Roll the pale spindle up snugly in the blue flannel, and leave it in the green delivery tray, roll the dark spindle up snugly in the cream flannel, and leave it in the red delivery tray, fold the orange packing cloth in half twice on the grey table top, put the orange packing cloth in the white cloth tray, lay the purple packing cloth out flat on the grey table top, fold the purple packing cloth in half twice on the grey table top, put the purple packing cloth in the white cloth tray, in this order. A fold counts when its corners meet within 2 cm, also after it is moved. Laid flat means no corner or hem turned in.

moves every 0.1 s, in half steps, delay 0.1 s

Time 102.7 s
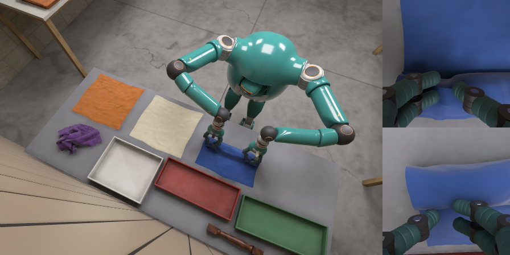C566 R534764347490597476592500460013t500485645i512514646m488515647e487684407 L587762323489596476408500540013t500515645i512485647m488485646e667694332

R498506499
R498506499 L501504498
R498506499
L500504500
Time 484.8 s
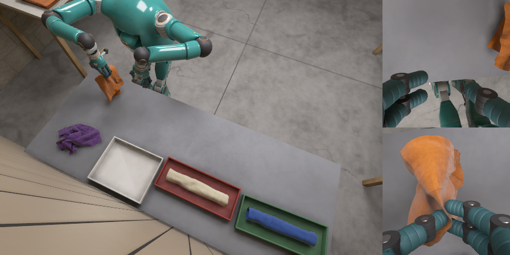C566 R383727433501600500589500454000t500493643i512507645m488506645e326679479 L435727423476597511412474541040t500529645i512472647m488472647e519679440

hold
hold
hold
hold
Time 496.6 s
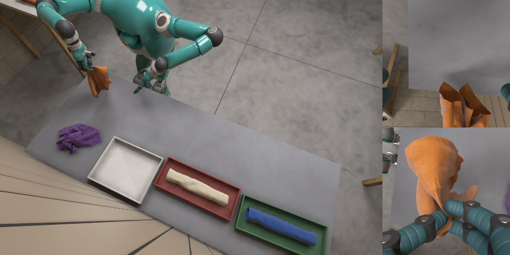C566 R371707428500600500488500401000t500493643i512507645m488506645e326665484 L429742432434575509483496402123t500571646i512430647m488431647e533678456

L489502481495500522500t500497499
L489502481495500522500t500498499i500502499m500502499
L489502481495502522500t500498500i500504500m500504500
L489502481495502522500t500497500i500505500m500505500
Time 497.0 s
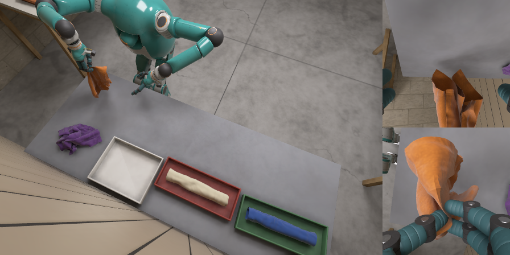C566 R371707428500600500488500401000t500493643i512507645m488506645e326665484 L426742428422562506483489402115t500566646i512433647m488435647e533679457

L488504483497500523500t500497500m500505500
L488504480495500522500t500497500i500504500m500505500
L487502482495500522500t500494500i500504500m500505500
L487502482495500522500i500504500m500505500
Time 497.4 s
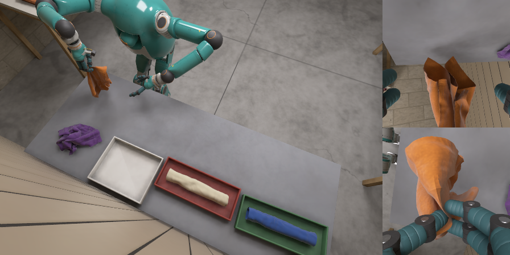C566 R371707428500600500488500401000t500493643i512507645m488506645e326665484 L423742424413549505485483403105t500562646i512439647m488441647e533682455

L488504483495502522500t500494500i500504500m500505500
L489504481495502522500i500504500m500505500e491518482
L488502480495500522500t500495500i500504500m500505500e489518481
L487500482495500522500t500494500i500504500m500505500
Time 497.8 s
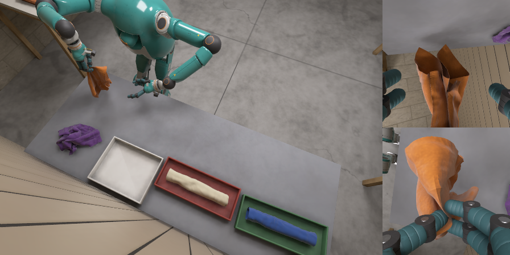C566 R371707428500600500488500401000t500493643i512507645m488506645e326665484 L420742420406534505487478403093t500556646i512444647m488447647e531686451

L488504483495502522500i500508500m500505500
L488504480495500522500i500505500m500504500
L487502482497500523500t500496500i500505500m500505500
L487502484496500520500t500499500i500505500
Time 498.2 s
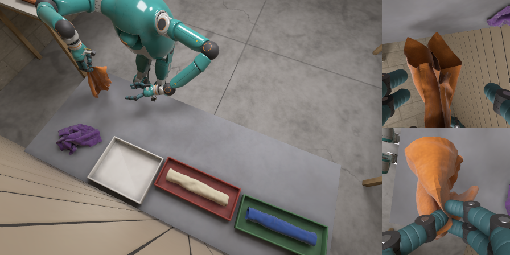C566 R371707428500600500488500401000t500493643i512507645m488506645e326665484 L417742416402518504491473404082t500551646i512450647m488453646e529692447

L490502487496500517500t500498500m500504500
L493502489497500513500t500498499i500505500
L495502491498500509500t500496499
hold
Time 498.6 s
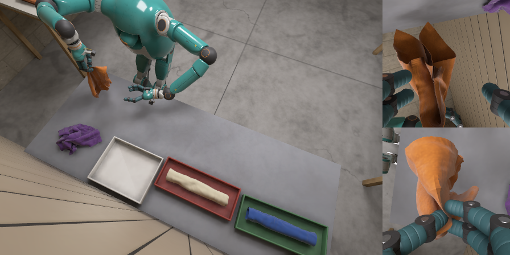C566 R371707428500600500488500401000t500493643i512507645m488506645e326665484 L416743413400508504494470405076t500548646i512455647m488456646e527698444

Lt500500501m500501500
Lt500495500i500505500m500505500
Lt500498500i500501500m500500501
Lt500498500m500499500
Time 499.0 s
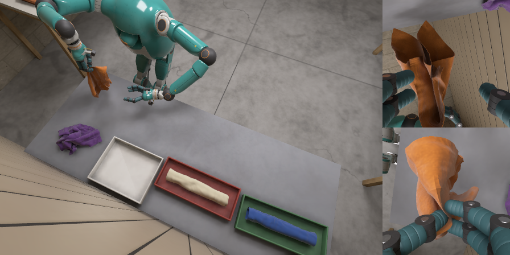C566 R371707428500600500488500401000t500493643i512507645m488506645e326665484 L415743413400506504494470405068t500544646i512459647m488459647e527699444

L496498502500502500500m500499500
L492496501500504500500i500501500
L487494500498506499500t500496500i500503500m500503500
L482492501498508499500t500497500m500503500
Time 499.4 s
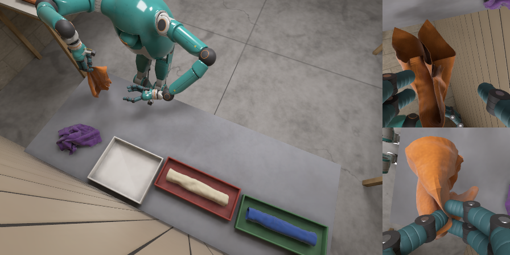C566 R371707428500600500488500401000t500493643i512507645m488506645e326665484 L414742413400506506492470405068t500543646i512459647m488458647e526699443

L477490500497510497500
L476490501497510497500t500493499i500506499m500506499
L476490501497510497500t500499500i500501500m500501500
L475490503497510497500t500495500i500504500m500504500
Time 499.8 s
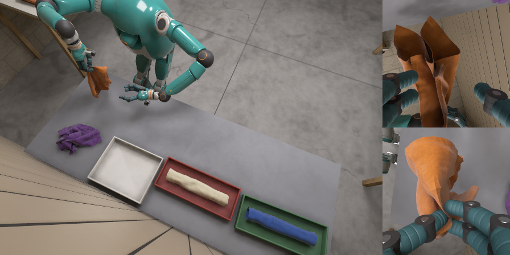C566 R371707428500600500488500401000t500493643i512507645m488506645e326665484 L409740413401508513485468406058t500538645i512463646m488463646e523700440

L474488500497510497500i500503500m500503500
L474488500498512496500t500497500i500502500m500502500
L474488500498512496500t500493499i500506499m500506499
L476490501497510497500t500495500i500505500m500505500
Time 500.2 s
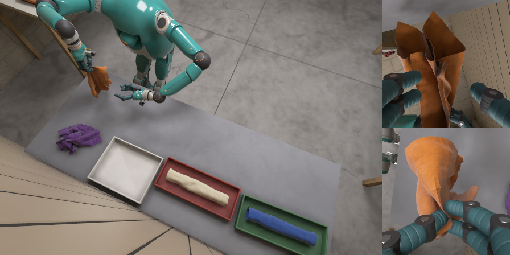C566 R371707428500600500488500401000t500493643i512507645m488506645e326665484 L404738413403511521476467409052t500535645i512465646m488465646e519700437

L475490503498510499500t500495500i500505500m500505500
L476488501498510499500t500496501i500504501m500504501e475494483
L476490501497510497500t500497500i500504500m500504500e477490484
L480492499497508497500i500502500m500502500
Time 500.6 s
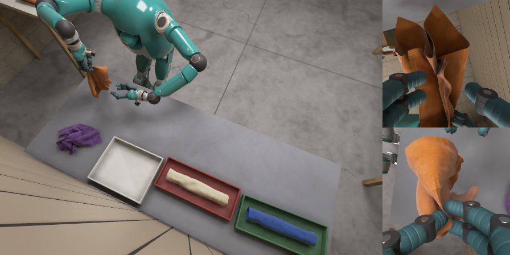C566 R371707428500600500488500401000t500493643i512507645m488506645e326665484 L399736414405512528469466411040t500528646i512471647m488471647e514699433

L484492500498506499500t500493498i500505499m500505499
L490494500500504500500t500498500i500501500m500501500
Lt500494499i500505499m500505499
Lt500502501i500500501m500501501
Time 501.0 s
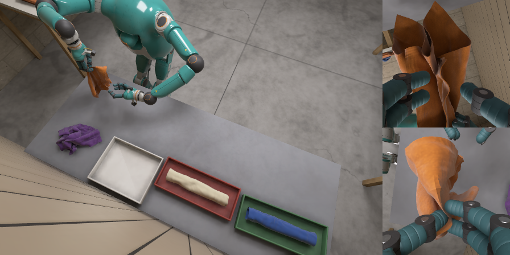C566 R371707428500600500488500401000t500493643i512507645m488506645e326666484 L396734414406513532465465413033t500524645i512475646m488474646e510699431

hold
hold
L496500502
L493500502
L490500502
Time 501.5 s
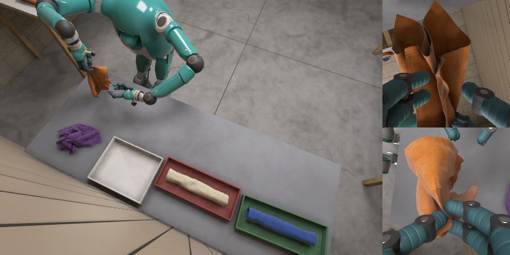C566 R371707428500600500488500401000t500493643i512507645m488506645e326666484 L396734414406513532465465413034t500526645i512475647m488475647e510699431

L489502504
L485502506498500499500
L483502505
L482502503
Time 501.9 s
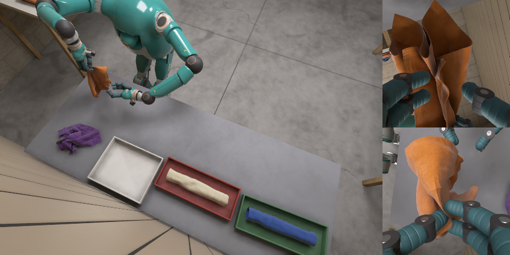C566 R371707428500600500488500401000t500493643i512507645m488506645e326666484 L393735415406514532465465413034t500526645i512475647m488475647e508699430

L483502505
L482502506
L482502506
L483502505
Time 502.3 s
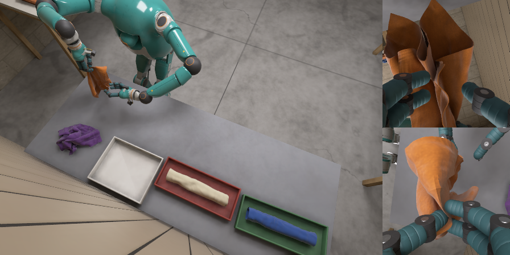C566 R371707428500600500488500401000t500493643i512507645m488506645e326666484 L390735416406514532465465413034t500526645i512475647m488475647e506700429

L486500504
L490500502
L494502501
L497502500
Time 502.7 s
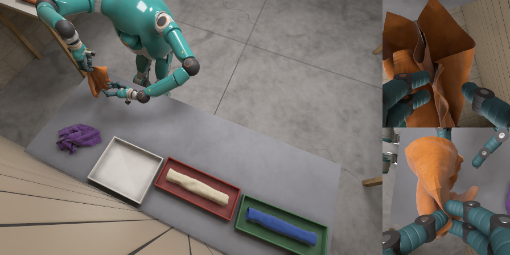C566 R371707428500600500488500401000t500493643i512507645m488506645e326666484 L386735417406514532465465413034t500526645i512475647m488475647e504701428

hold
hold
L500500500502502501500i500501500
L498500499503502505500t500499500m500502500
L497502500504504508500i500502500
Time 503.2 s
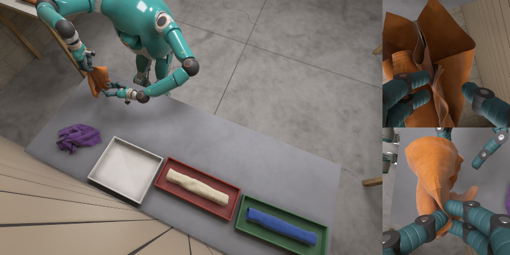C566 R371707428500600500488500401000t500493643i512507645m488506645e326666484 L386735417406514532465465413034t500526645i512475647m488475647e504702428

L499502502506506512500t500497500i500503500m500503500
L500504500506506515500t500496499i500504499m500503499
L497502500506506518500t500497500i500503500
L497504500508506519500t500497499i500503499m500504499
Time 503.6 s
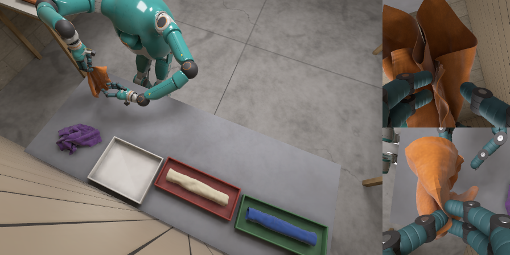C566 R371707428500600500488500401000t500493643i512507645m488506645e326666484 L386736417407506536465465413029t500524645i512477647m488477647e502707427

L498504499509506518500t500498500i500503500m500503500
L500504500507506516500t500497499i500503499e481528498
L499500502506506518500t500499500i500502500m500502500
L499502502506506515500t500499500m500501500
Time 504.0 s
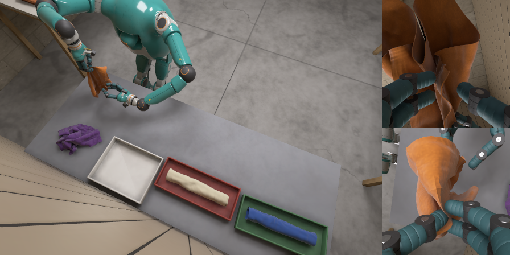C566 R371707428500600500488500401000t500493643i512507645m488506645e326665484 L385736417409490540465465413022t500520645i512481646m488481646e499714427

L500504500505504509500t500495499i500504499m500504499
Lt500501500i500500501m500501500
R500498500 Lt500496499i500504499m500504499
Lt500500502i500500501m500500501
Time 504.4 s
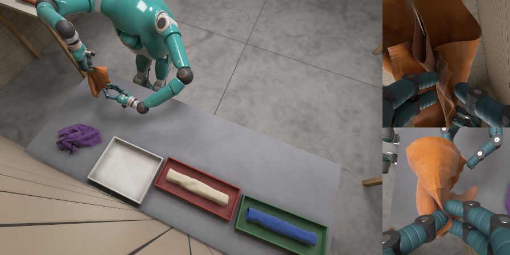C566 R371707428500600500488500401000t500493643i512507645m488506645e326665484 L385736417411482543465466413017t500517644i512483646m488484646e497718427

L499500502t500499500i500501499m500501500
Lt500500501i500502501m500501501
Lt500498500i500502500m500502500
Lt500493498i500505499m500505499
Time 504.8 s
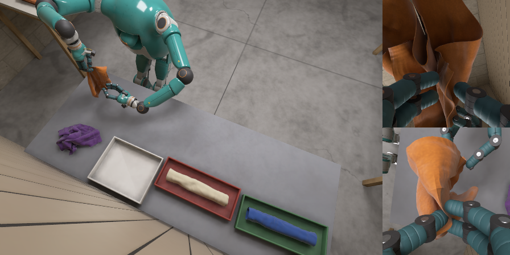C566 R371707428500600500488500401000t500493643i512507645m488506645e326665484 L385736417411482543465466413015t500517645i512484646m488485646e497718427

Lt500499500i500501500m500501500
Lt500496499i500504499m500504499
Lt500502501i500499500m500499500
L502502501t500497499i500502499m500502499
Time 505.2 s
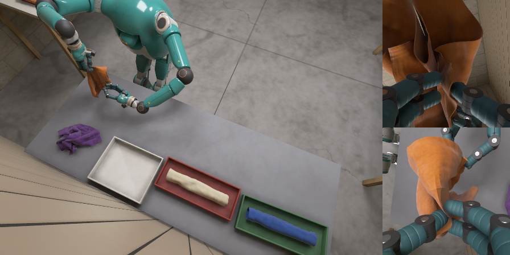C566 R371707428500600500488500401000t500493643i512507645m488506645e326665484 L385736417411482543465466413009t500513644i512487646m488488646e497718427

L500502503t500499501i500501501m500502501
L500500503t500497501i500503501m500503501
Lt500498501i500503501m500503501
L502500501t500496500i500505500m500505500
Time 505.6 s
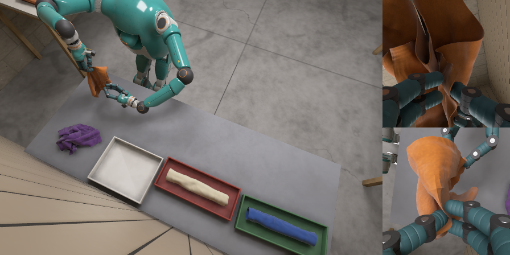C566 R371707428500600500488500401000t500493643i512507645m488506645e326665484 L385736418411482543465466413005t500511645i512489646m488490646e497718427

Lt500496500i500505500m500505500
Lt500496500i500505500m500505500
Lt500496500i500505500m500505500
Lt500495500i500506500m500506500
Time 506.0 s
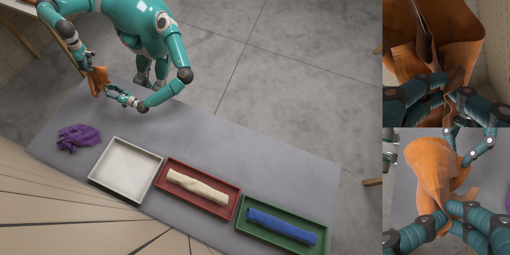C566 R371707428500600500488500401000t500493643i512507645m488506645e326665484 L385736418411482543465466413000t500508645i512493647m488494647e497718427

Lt500494499
Lt500494497i500506497m500506497
Lt500488494i500511495m500510495
Lt500483492i500514493m500514493
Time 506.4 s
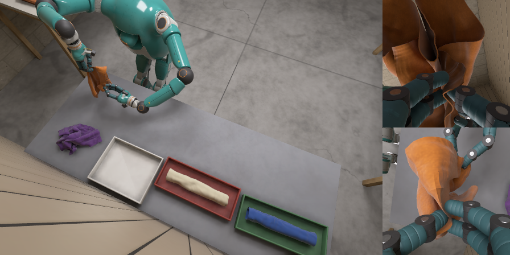C566 R371707428500600500488500401000t500493643i512507645m488506645e326665484 L385736418411482543465466413000t500508647i512495649m488495649e497718427

Lt500483492
hold
hold
hold
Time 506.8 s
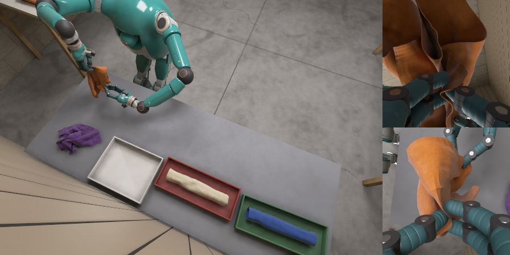C566 R371707428500600500488500401000t500493643i512507645m488506645e326665484 L385736418411482543465466413000t500506646i512496648m488497648e497718427

hold
hold
hold
hold
hold
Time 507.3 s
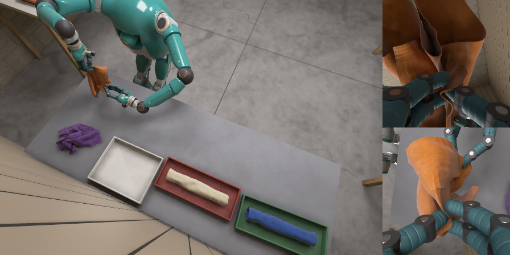C566 R371707428500600500488500401000t500493643i512507645m488506645e326665484 L385736418411482543465466413000t500506646i512496648m488497648e497718427

hold
hold
hold
hold
hold
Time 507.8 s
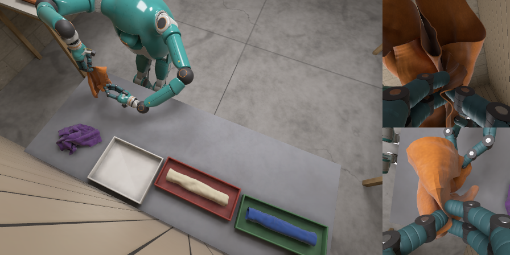C566 R371707428500600500488500401000t500493643i512507645m488506645e326665484 L385736418411482543465466413000t500506646i512496648m488497648e497718427

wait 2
Le503520505
Le508536512
L500502500502500501500e507546516
L500498500e505546517
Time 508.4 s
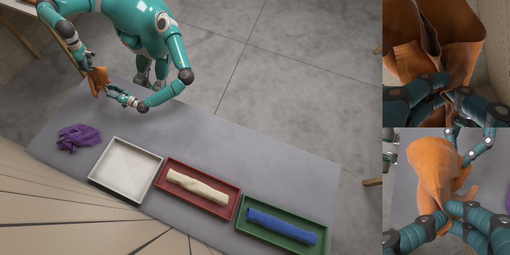C566 R371707428500600500488500401000t500493643i512507645m488506645e326665484 L385736418411482543465466413000t500506646i512496648m488497648e498722428

Le503548518
Le502548520
L500500500499500502500e498546519
Le496546520
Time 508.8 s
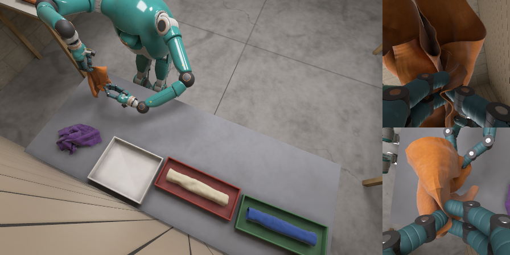C566 R371707428500600500488500401000t500493643i512507645m488506645e326665484 L385736418412482543465466413000t500506646i512496648m488497648e499732432

L500500500e494548521
Le490548522
Le486548524
L500498500e483548525
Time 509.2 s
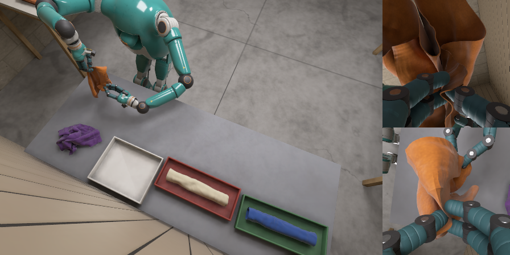C566 R371707428500600500488500401000t500493643i512507645m488506645e326665484 L386736418412482543465465413000t500506646i512496648m488497648e498742436

Le480546525
Le477546525
Le471544526
L500500500e473540524
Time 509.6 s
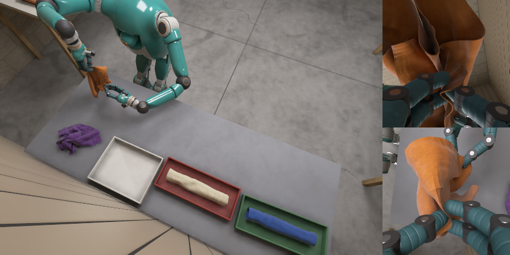C566 R371707428500600500488500401000t500493643i512507645m488506645e326665484 L386737418412482543465465413000t500506646i512496648m488497648e494752442

L501494498500498497500e490520515
R500500500498498499500 L503494500501494493500
R500498500497496500500 L508492499503492490500
R498498499497496500500 L511492499503490487500
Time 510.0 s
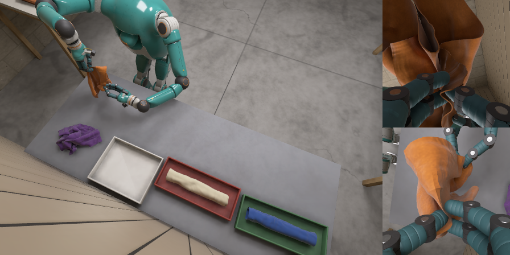C566 R371707428500600499489499401000t500493643i512507645m488506645e326665484 L386736418410485540466467412000t500506646i512496648m488497648e491757445

R498498499497494500500 L513488497504486483500
R498498499496492499500 L513484497505484481500
R497498500496492499500 L514484496504484480500
R497496500497494500500 L514482496504484480500
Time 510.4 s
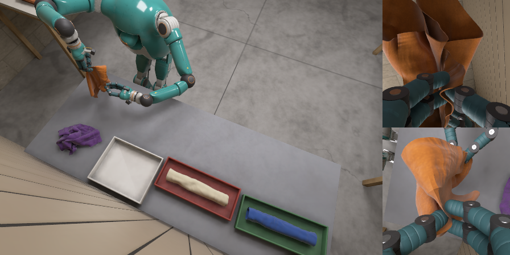C566 R370707427500600497494497400000t500493643i512507645m488506645e325665485 L389733417405496530472474408000t500506646i512496648m488497648e501751445

R498496499497494500500 L514482496504484480500e540458491
R498496499496492499500 L513482497504484480500e538454492
R497498500496492499500 L511482496505484481500e537440489
R497496500497494500500 L511480496505484481500
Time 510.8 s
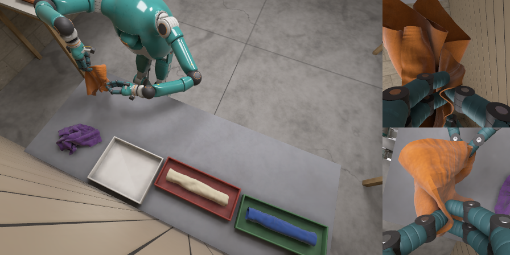C566 R370706427501600494500494400000t500493643i512507645m488506645e323665486 L391730416402510518480480404000t500506646i512496648m488497648e510742443

R497498500497494500500 L511482496504486480500
R498498499497492500500 L511480496504486480500
R497496500496492499500 L511478496504484480500
R499496502496492499500 L510478498504484480500
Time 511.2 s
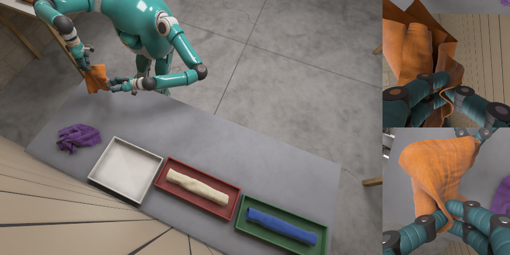C566 R369705427501600492505492400000t500493643i512507645m488506645e322665486 L394726414403524508489486402000t500506646i512496648m488497648e517725440

R497496500494492501500 L510478498498488480500
R497496500494492501500 L510478498492492481500
R497496500493492502500 L510478498487496482500
R497496500493490502500 L508476496484498482500
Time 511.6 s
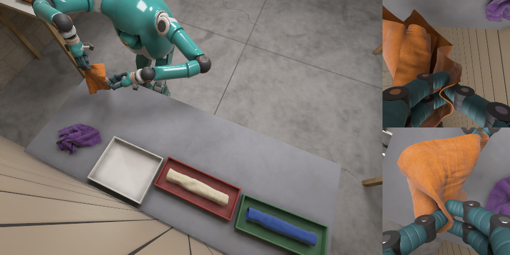C566 R369705427501599488510488401000t500493643i512507645m488506645e320665488 L396722414407536499495485401000t500506646i512496648m488497648e520708438

R497494500493490502500 L508476496482500481500
R497496500492490501500 L508476496481500482500
R497496500492492501500 L508476496481500482500
R497496500493492502500 L508474496481500482500
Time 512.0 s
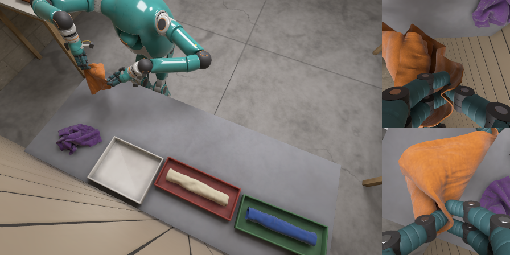C566 R368704427501598482517483403000t500493643i512507645m488506645e318665489 L398717413412548493493473404000t500506646i512496647m488496648e520699438

R499494502492490504500 L508472496481500482500
R497494500490490502500 L508472496481500482500
R496494502492490501500 L507472498481498482500
R496494502493490502500 L507472498481498482500
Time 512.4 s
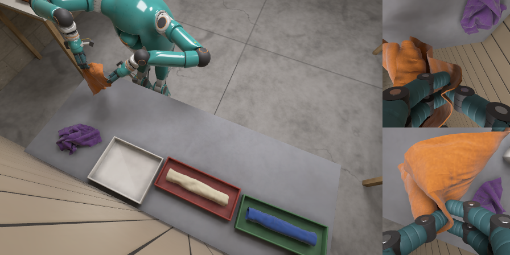C566 R368702427501597476525476406000t500493643i512507645m488506645e316665491 L400710412420558484488459409000t500506646i512496647m488496648e518693437

R496494502493490502500 L507470498481500482500
R497494500493490502500 L507470498481500482500
R496494502493490502500 L505470497481500482500
R496494502492490501500 L505470497481500482500
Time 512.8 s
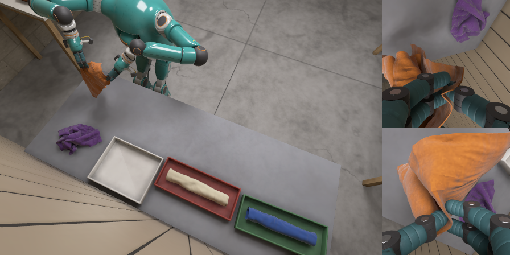C566 R367701427501596471532472409000t500493643i512507645m488506645e314665493 L401705411428565476484450415000t500506646i512496647m488496648e514689435

R496496502492492501500 L505472497483498483500
R497496500493494502500 L506476499486498486500
R497496500496496502500 L504482498489500488500
R497498500499496502500e497494507 L504488498493500492500
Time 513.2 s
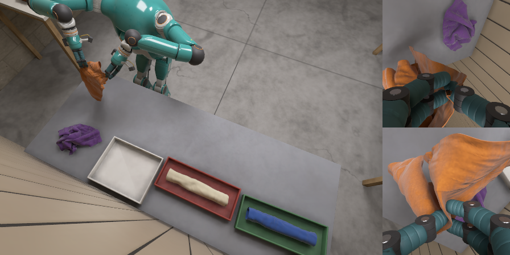C566 R366700427502594466537467413000t500494643i512507645m488506645e312665494 L402699411436569467478442422000t500506646i512496647m488496648e510685432

hold
L501498498498500499500
hold
hold
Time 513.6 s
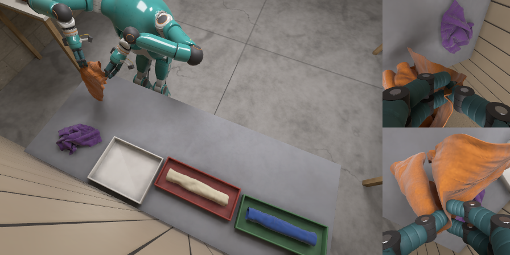C566 R366700427503594465539467414000t500494643i512507645m488506645e312664495 L403698410439571465475440424000t500506646i512496647m488496648e508685431

hold
hold
hold
hold
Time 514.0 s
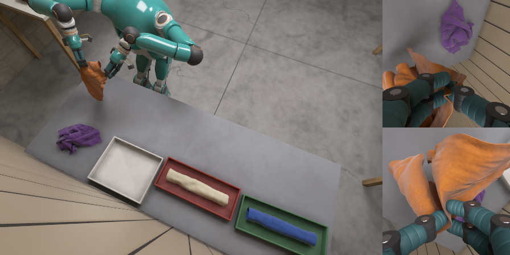C566 R366700427503594465539467414000t500494643i512507645m488506645e312664495 L403697410439571465475440424000t500506646i512497647m488496648e508685431

hold
hold
hold
hold
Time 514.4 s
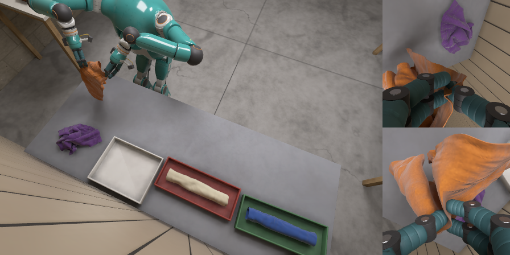C566 R366700427503594465539467414000t500494643i512507645m488506645e312664495 L403697410439571465475440424000t500506646i512497647m488496648e508685431

hold
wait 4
Rt500510496i500491496
Rt500506498i500494498m500495498
R500500500t500497501i500501500m500503501
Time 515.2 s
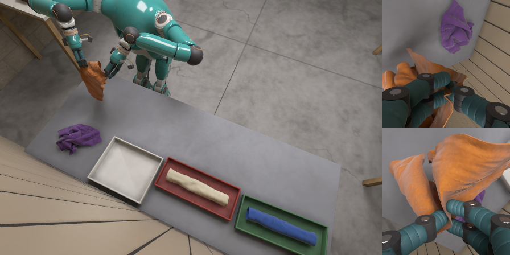C566 R366700427503594465539467414000t500494643i512508645m488506645e312664495 L403697410439571465475440424000t500506646i512497647m488496648e508685431

Rt500492502i500505501m500507501
Rt500492502m500507501
Ri500504501m500505501
Rt500495501i500504501m500504501
